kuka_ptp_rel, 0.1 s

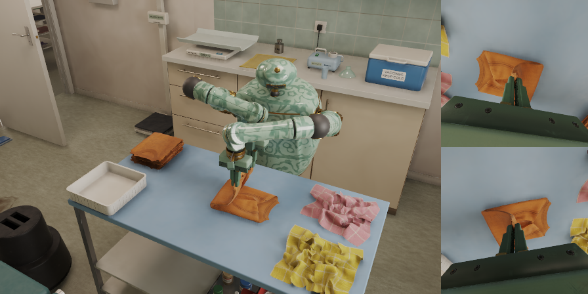R joints 141 8 -100 104 -94 93 -118, 447 28 141, 14 1 -99, -2 100 0, 4. L joints 133 8 -107 70 -95 106 26, 588 26 141, 0 0 -100, 2 -100 0, 4. Torso joints 164. Base. Camera 1619 527 1001, -75 -41 -52, -47 88 -2

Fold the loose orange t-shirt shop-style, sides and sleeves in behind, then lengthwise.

R: PTP_REL {A1 0.01, A2 -1.33, A3 -0.45, A4 -0.52, A5 -0.44, A6 0.09, A7 0.47}
R: GRIP(6.4)
L: PTP_REL {A1 -0.49, A2 1.57, A3 0.49, A4 1.98, A5 -0.26, A6 -1.56, A7 1.32}
L: GRIP(5.8)
